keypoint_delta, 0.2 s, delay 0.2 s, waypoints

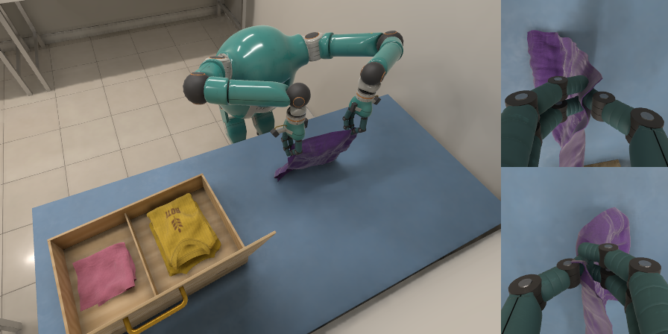R 188 790 622, 8 99 -13, -42 15 90, 0, tips 0 0 141, 12 2 143, -12 4 145. L 427 789 731, 3 99 -16, 41 -15 -90, 0, tips 0 3 142, 12 -4 143, -12 -5 144. Base. Camera 1030, 4 82 57, 100 -5 0

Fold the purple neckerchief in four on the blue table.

R515531463506498490507500490t500520486i500484491m500482489 L517532464506496489506498489t500481487i500516491m500516491 B500500500
